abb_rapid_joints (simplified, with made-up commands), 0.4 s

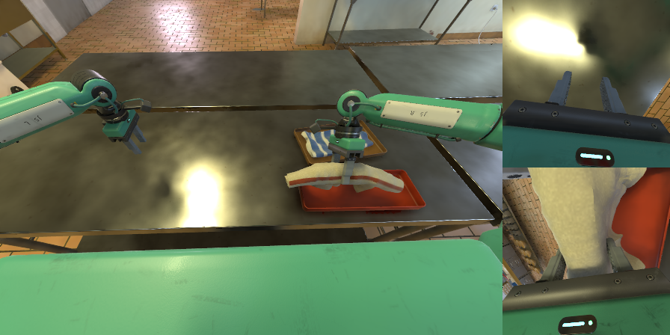R joints 92 58 -103 113 -63 99 -34, 402 -284 133, -60 3 -80, 80 -1 -60, 60. L joints 87 65 -90 107 -92 88 -47, 548 373 138, 0 0 -100, -100 -1 0, 45. Torso joints 711. Base. Camera 128 -2 591, 57 -2 -82, -3 -100 0
T_ROB_R: MoveAbsJ [91.6,57.8,-102.8,113.0,-62.7,99.0,-33.7], v10, fine, tool0;
T_ROB_R: g_MoveTo 59.7;
T_ROB_L: MoveAbsJ [87.4,65.4,-90.2,107.3,-91.9,87.7,-47.2], v10, fine, tool0;
T_ROB_L: g_MoveTo 45.4;
Set_torso [711.0];
Set_base [0.0,0.0,0.0];

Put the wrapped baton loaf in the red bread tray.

T_ROB_R: MoveAbsJ [90.6,67.1,-106.6,111.4,-62.5,107.2,-42.8], v300, fine, tool0;
T_ROB_R: g_MoveTo 58.2;
T_ROB_L: MoveAbsJ [87.5,65.3,-90.1,107.3,-91.8,87.9,-47.2], v10, fine, tool0;
Set_torso [707.7];
Set_base [0.0,-0.3,0.0];
